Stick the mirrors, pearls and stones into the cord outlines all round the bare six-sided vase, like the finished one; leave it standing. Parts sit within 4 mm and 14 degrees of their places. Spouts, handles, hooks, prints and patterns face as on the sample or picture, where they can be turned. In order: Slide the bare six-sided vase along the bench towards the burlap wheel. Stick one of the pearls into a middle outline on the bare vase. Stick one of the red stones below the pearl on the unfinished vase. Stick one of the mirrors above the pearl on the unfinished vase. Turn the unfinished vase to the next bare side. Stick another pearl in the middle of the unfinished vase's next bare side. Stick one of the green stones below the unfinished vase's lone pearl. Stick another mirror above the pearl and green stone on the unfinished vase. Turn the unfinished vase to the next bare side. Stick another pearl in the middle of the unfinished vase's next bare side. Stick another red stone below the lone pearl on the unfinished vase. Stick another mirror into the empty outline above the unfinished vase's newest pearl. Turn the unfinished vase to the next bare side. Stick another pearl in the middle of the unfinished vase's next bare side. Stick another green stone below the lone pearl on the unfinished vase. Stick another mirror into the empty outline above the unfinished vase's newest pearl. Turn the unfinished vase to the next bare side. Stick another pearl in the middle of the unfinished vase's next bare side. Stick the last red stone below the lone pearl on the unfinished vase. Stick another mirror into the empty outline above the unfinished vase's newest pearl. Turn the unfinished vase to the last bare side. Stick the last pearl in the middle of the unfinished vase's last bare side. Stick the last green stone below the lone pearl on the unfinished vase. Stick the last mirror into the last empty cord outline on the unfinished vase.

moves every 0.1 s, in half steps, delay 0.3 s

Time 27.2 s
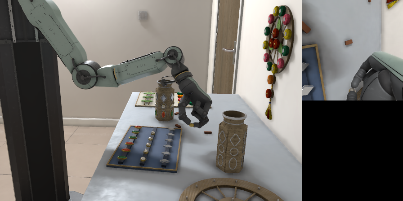C517 R542589472480561423590542510003t523540629i524570631m508554575r486552567e442552518

R558498456468488506500
R552500455468488506500
R543504456468490506500
R534510460468490506500
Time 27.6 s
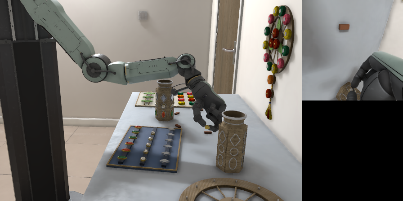C517 R553587464483541411587548505003t523540629i524570631m508554575r486552567e453544518

R526514462470488506500
R514518468472490507500
R504520472476492506500
R500516482485492503500
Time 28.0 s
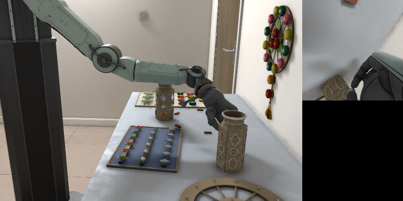C517 R561587454488517402584554499003t523540629i524570631m508554575r486552567e462535517

hold
hold
hold
hold
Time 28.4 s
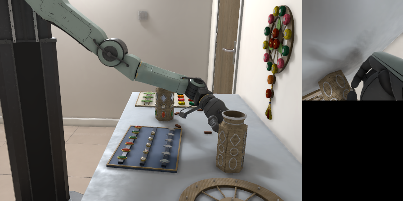C517 R562589450492505400583556496003t523540629i524570631m508554575r486552567e466531516

hold
hold
R498500498
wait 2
R502502490500502500500
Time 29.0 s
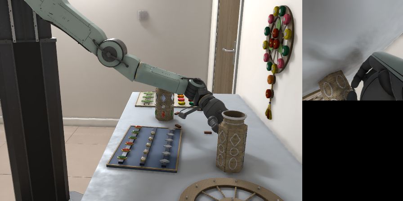C517 R562589450492505400583556496003t523540629i524570631m508554575r486552567e465532516

R502502478500504500500
R503500476500504498500
R500500480
R499500485
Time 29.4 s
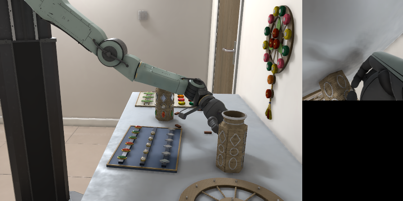C517 R562590448491505401583556495003t523540629i524570631m508554575r486552567e469527514

R498500489e501500494
R501498494
R501500496
R499500496
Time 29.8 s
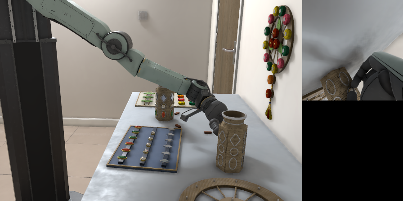C517 R562590444490505401583555494002t523541629i524570631m508554575r486552567e471524512

Rt500505498i501495498
Rt500502499i500498499
Rt500499500i500501500
hold
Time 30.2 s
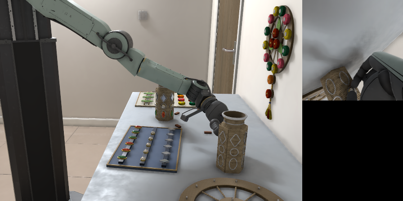C517 R562590444490505401583555494002t523541629i524570631m508554575r486552567e470525512

Rt500499500
Rt500499500i500503500m500499505r500498504
R500500500m500499507r500499506
Rm500500507r500499506
Rm500500507r500499506
Rm500499506r500498505
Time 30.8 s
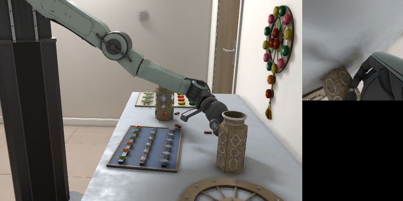C517 R562590443490505401583555494004t523539629i524572631m508554578r487551570e471525512

R500500500m500499505r500498505
hold
Rt500501500
Rt499499500i499502500m500500501
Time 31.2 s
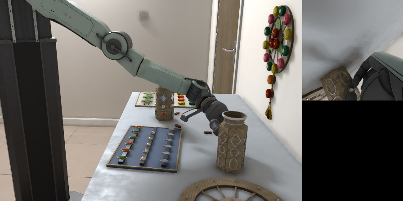C517 R562590443490505401583555494005t523539629i524573631m508552588r487549578e471524512

R502496513500502498500
R502490523503504495500t500499500
R503474527507512487500
R502462523510518480500
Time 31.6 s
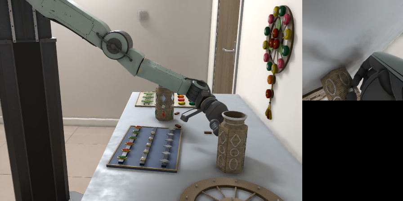C517 R562590444489506401584555494006t522539629i524575631m508552589r487548580e471524512

R502462519511520476500
R495474517513522474500
R490478518513524474500
R482484521511524474500
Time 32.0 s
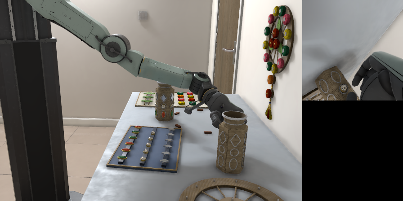C517 R562584450479515403589543488006t522538629i524575631m508552590r487548580e469528516

R475490524511522474500
R466496528511522474500
R457498530511524474500
R453504533513524474500
